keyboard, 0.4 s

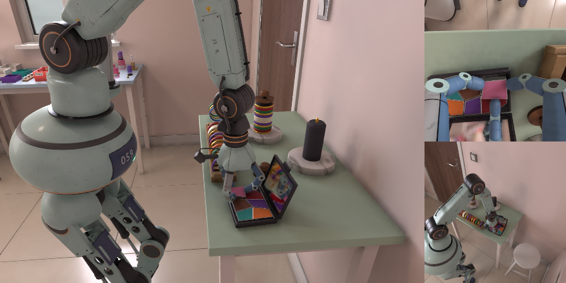R 58 474 624, 5 100 1, 46 -3 89, 37, tips 0 -27 133, 23 14 133, -22 12 133. Base. Camera 494, -1 46 89, 100 2 0

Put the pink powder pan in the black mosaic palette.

> f2 x3 thumb 0 -2 1 index 2 2 1
